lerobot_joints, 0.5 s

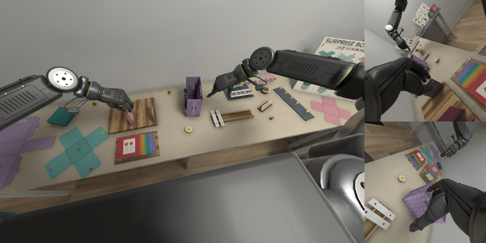R joints 95 74 -105 109 117 -51 -71, 463 -259 995, 21 0 -98, 2 100 1, 61, tips 12 -10 103, 13 89 104, 5 36 63, -9 34 56, -18 33 50. L joints 79 60 -87 107 119 -57 -67, 456 150 1004, 10 -14 -99, 17 98 -12, 12, tips 13 -27 105, 19 -52 106, 5 -52 105, -9 -34 56, -18 -33 50. Torso joints 766. Base. Head -12 60. Camera 119 -18 1419, 49 -10 -87, -20 -98 0
{"right_j1.pos": 94.7, "right_j2.pos": 73.6, "right_j3.pos": -105.4, "right_j4.pos": 109.2, "right_j5.pos": 117.4, "right_j6.pos": -50.7, "right_j7.pos": -70.6, "right_grip.pos": 75, "right_thumb_x.pos": 12.3, "right_thumb_y.pos": -10.3, "right_thumb_z.pos": 103.0, "right_index_x.pos": 12.6, "right_index_y.pos": 89.2, "right_index_z.pos": 103.7, "right_middle_x.pos": 5.1, "right_middle_y.pos": 36.5, "right_middle_z.pos": 62.6, "right_ring_x.pos": -8.6, "right_ring_y.pos": 33.5, "right_ring_z.pos": 55.7, "right_little_x.pos": -18.2, "right_little_y.pos": 32.8, "right_little_z.pos": 50.3, "left_j1.pos": 79.1, "left_j2.pos": 60.4, "left_j3.pos": -86.7, "left_j4.pos": 107.0, "left_j5.pos": 119.4, "left_j6.pos": -56.8, "left_j7.pos": -67.4, "left_grip.pos": 15, "left_thumb_x.pos": 12.6, "left_thumb_y.pos": -26.9, "left_thumb_z.pos": 104.7, "left_index_x.pos": 19.4, "left_index_y.pos": -51.5, "left_index_z.pos": 105.6, "left_middle_x.pos": 5.0, "left_middle_y.pos": -51.6, "left_middle_z.pos": 105.0, "left_ring_x.pos": -8.5, "left_ring_y.pos": -33.6, "left_ring_z.pos": 55.6, "left_little_x.pos": -18.1, "left_little_y.pos": -32.6, "left_little_z.pos": 50.2, "t1.pos": 765.7, "forward.pos": 0.0, "left.pos": 0.0, "turn_left.pos": 0.0, "pan.pos": -11.8, "tilt.pos": 60.0}

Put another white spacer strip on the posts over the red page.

{"right_j1.pos": 94.9, "right_j2.pos": 73.3, "right_j3.pos": -105.5, "right_j4.pos": 109.6, "right_j5.pos": 116.9, "right_j6.pos": -50.6, "right_j7.pos": -69.9, "right_grip.pos": 75, "right_thumb_x.pos": 12.6, "right_thumb_y.pos": -10.0, "right_thumb_z.pos": 103.9, "right_index_x.pos": 13.0, "right_index_y.pos": 88.6, "right_index_z.pos": 103.9, "right_middle_x.pos": 5.2, "right_middle_y.pos": 36.1, "right_middle_z.pos": 62.9, "right_ring_x.pos": -8.6, "right_ring_y.pos": 33.6, "right_ring_z.pos": 56.2, "right_little_x.pos": -18.1, "right_little_y.pos": 32.9, "right_little_z.pos": 50.3, "left_j1.pos": 78.9, "left_j2.pos": 60.8, "left_j3.pos": -86.5, "left_j4.pos": 106.9, "left_j5.pos": 119.7, "left_j6.pos": -56.9, "left_j7.pos": -68.0, "left_grip.pos": 15, "left_thumb_x.pos": 12.5, "left_thumb_y.pos": -26.4, "left_thumb_z.pos": 104.7, "left_index_x.pos": 19.4, "left_index_y.pos": -51.6, "left_index_z.pos": 105.6, "left_middle_x.pos": 5.0, "left_middle_y.pos": -51.0, "left_middle_z.pos": 105.8, "left_ring_x.pos": -8.6, "left_ring_y.pos": -33.8, "left_ring_z.pos": 55.0, "left_little_x.pos": -17.9, "left_little_y.pos": -32.5, "left_little_z.pos": 50.3, "t1.pos": 765.7, "forward.pos": 1.2, "left.pos": -56.3, "turn_left.pos": -0.1, "pan.pos": -11.8, "tilt.pos": 60.0}
